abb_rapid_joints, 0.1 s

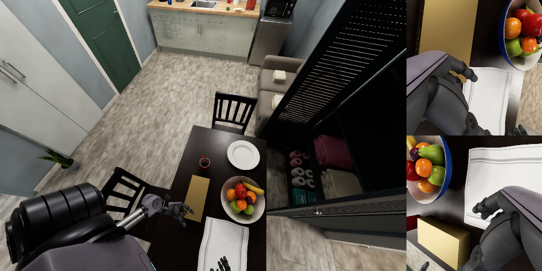R joints -51 7 111 69 -40 45, 132 -128 212, 24 96 -16, 49 -27 -83, 96, tips 15 -12 123, 26 105 124, 5 106 125, -16 106 122, -40 102 103. L joints -43 7 109 64 -53 45, 157 113 211, 4 -99 -16, -54 -16 83, 59, tips 15 4 124, 25 -96 126, 5 -44 74, -11 -40 66, -27 -37 60. Torso joints 721. Base. Camera 209 48 1070, 38 37 -85, 70 -71 0
T_ROB_R: MoveAbsJ [-50.5,6.9,110.5,68.6,-40.3,44.7], vmax, fine, tool0;
T_ROB_R: g_MoveTo 96.0;
T_ROB_R: Set_thumb [15.0,-12.1,123.1];
T_ROB_R: Set_index [25.9,105.5,124.4];
T_ROB_R: Set_middle [5.0,106.4,125.3];
T_ROB_R: Set_ring [-16.1,106.2,121.7];
T_ROB_R: Set_little [-39.7,102.0,103.2];
T_ROB_L: MoveAbsJ [-42.9,6.9,109.3,63.5,-52.7,44.7], vmax, fine, tool0;
T_ROB_L: g_MoveTo 59.5;
T_ROB_L: Set_thumb [15.1,4.4,124.2];
T_ROB_L: Set_index [25.0,-96.4,126.0];
T_ROB_L: Set_middle [5.0,-43.7,73.9];
T_ROB_L: Set_ring [-11.3,-40.3,66.2];
T_ROB_L: Set_little [-27.0,-37.5,59.6];
Set_torso [720.6];
Set_base [0.0,0.0,0.0];

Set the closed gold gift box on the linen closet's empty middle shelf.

T_ROB_R: Set_thumb [15.0,-12.0,123.1];
T_ROB_R: Set_index [25.9,105.4,124.4];
T_ROB_R: Set_ring [-16.1,106.2,121.8];
T_ROB_L: MoveAbsJ [-42.8,6.9,109.3,63.5,-52.8,44.7], vmax, fine, tool0;
T_ROB_L: g_MoveTo 59.4;
T_ROB_L: Set_thumb [14.4,4.3,124.3];
T_ROB_L: Set_index [25.3,-96.1,126.2];
T_ROB_L: Set_middle [5.0,-43.8,74.7];
T_ROB_L: Set_ring [-11.3,-40.3,65.9];
T_ROB_L: Set_little [-27.1,-37.9,59.7];
Set_base [1.5,39.2,-5.4];
